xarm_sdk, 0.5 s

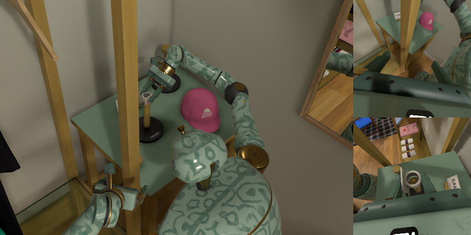R 655 -277 208, 7 77 -64, 100 -9 0, 43. L 329 151 352, 40 -68 -61, -86 -50 0, 110. Base. Camera -197 598 1349, 43 -55 -72, -75 -66 5
right.set_servo_cartesian([654.7, -277.1, 208.4, 179.9, -50.5, 85.0])
right.set_gripper_position(333)
left.set_servo_cartesian([329.0, 150.5, 351.8, -179.6, -52.3, -60.2])
left.set_gripper_position(850)
base.move(0.0, 0.0, 0.0)

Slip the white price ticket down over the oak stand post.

right.set_servo_cartesian([655.1, -277.6, 197.6, 179.9, -50.6, 85.0])
right.set_gripper_position(319)
